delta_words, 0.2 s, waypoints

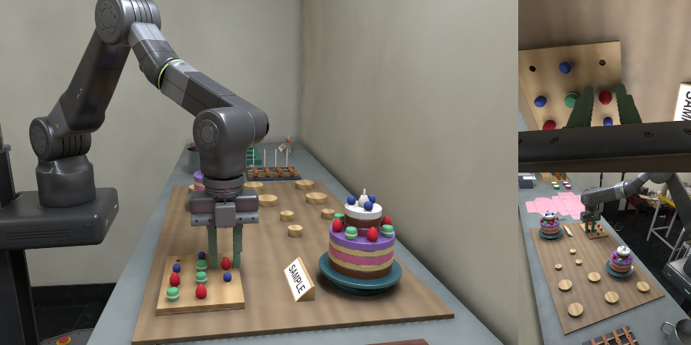R -59 321 631, 0 100 0, 99 0 13, 28. Base. Camera 357, 0 25 97, 100 0 0

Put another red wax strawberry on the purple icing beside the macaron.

R right 1 tipaway 0 close 16 B500500500
